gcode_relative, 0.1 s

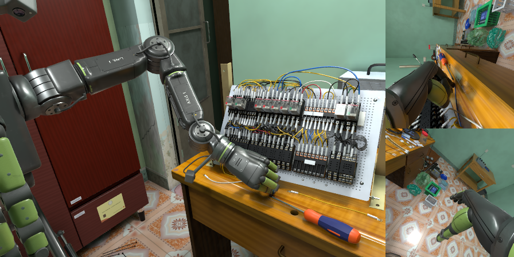R 522 32 295, 0 0 -100, 100 0 0, 96, tips 15 -12 123, 21 106 124, 4 106 125, -13 107 122, -28 104 102. L 497 520 14, 36 61 -71, -90 41 -10, 0, tips 21 -44 80, 17 -46 124, 6 -43 75, -10 -40 66, -22 -39 59. Camera 767 28 425, -68 63 -38, 71 69 -12

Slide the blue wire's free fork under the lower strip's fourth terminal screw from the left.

T2 G91 G1 X-5.1 Y0.3 Z3.7 A-0.8 B0.4 C2.5 S0.0
T2 M100 (index) -0.1 -1.0 0.2
